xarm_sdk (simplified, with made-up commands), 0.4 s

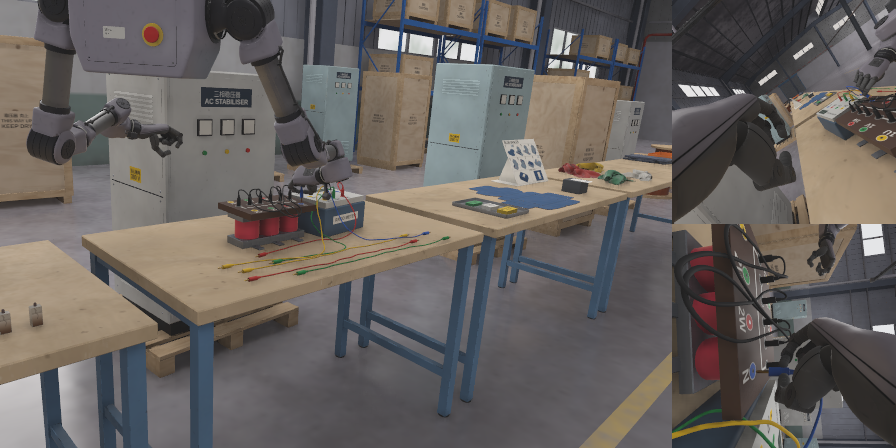R 587 -258 169, 73 23 -65, -6 96 27, 1, tips 14 33 109, 21 53 110, 5 45 63, -12 43 55, -28 40 50. L 512 172 285, 43 -43 -80, -61 51 -60, 10, tips 15 -29 108, 22 -64 109, 5 -44 75, -11 -40 66, -27 -37 59. Base. Camera -1229 -610 552, 96 12 -26, 14 -99 7
right.set_servo_cartesian([587.0, -257.8, 168.9, 157.7, 45.6, 167.3])
right.set_gripper_position(8)
right.move_thumb(13.8, 32.9, 109.1)
right.move_index(21.4, 53.0, 110.1)
right.move_middle(5.0, 44.7, 63.0)
right.move_ring(-11.8, 42.7, 55.2)
right.move_little(-27.8, 40.3, 50.3)
left.set_servo_cartesian([512.0, 171.6, 284.6, -142.8, -2.5, -131.8])
left.set_gripper_position(88)
left.move_thumb(15.2, -28.9, 108.0)
left.move_index(22.4, -63.8, 109.1)
left.move_middle(5.0, -43.8, 74.6)
left.move_ring(-11.3, -39.9, 66.4)
left.move_little(-27.0, -37.4, 59.3)
base.move(0.0, 0.0, 0.0)

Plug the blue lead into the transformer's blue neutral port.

right.set_servo_cartesian([588.4, -255.6, 162.2, 157.6, 45.6, 167.3])
right.set_gripper_position(0)
right.move_thumb(15.8, 41.1, 105.9)
right.move_index(20.4, 45.9, 106.0)
right.move_middle(5.0, 44.5, 63.1)
right.move_ring(-11.5, 41.8, 55.9)
right.move_little(-27.8, 40.3, 50.2)
left.set_servo_cartesian([512.2, 171.7, 284.5, -142.8, -2.5, -131.8])
left.set_gripper_position(89)
left.move_thumb(15.1, -29.0, 108.0)
left.move_index(22.7, -64.2, 109.2)
left.move_middle(5.0, -43.7, 74.9)
left.move_ring(-11.3, -40.2, 66.8)
left.move_little(-27.5, -37.3, 59.4)
base.move(0.0, 0.1, 0.0)
